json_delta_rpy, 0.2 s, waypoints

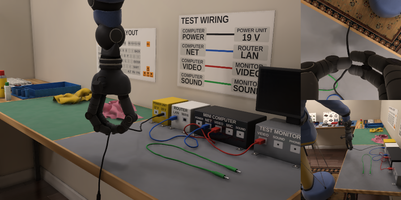R 520 -444 82, 1 1 -100, -5 100 1, 0, tips 0 -10 159, 15 7 160, -15 5 160. Base. Camera -180 -905 345, 88 43 -20, 44 -90 1

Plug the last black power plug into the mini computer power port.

{"arm": {"position": {"x": 23.2, "y": -8.1, "z": 40.1}, "rotation": {"roll": -0.1, "pitch": 0.1, "yaw": 0.6}, "thumb": {"thumb_x": 0.0, "thumb_y": 8.7, "thumb_z": -5.2}, "index": {"index_x": 0.0, "index_y": -7.5, "index_z": -4.2}, "middle": {"middle_x": 0.0, "middle_y": -6.4, "middle_z": -3.9}}, "base": {"forward": -0.1, "left": 0.0, "turn_left": 0.0}}
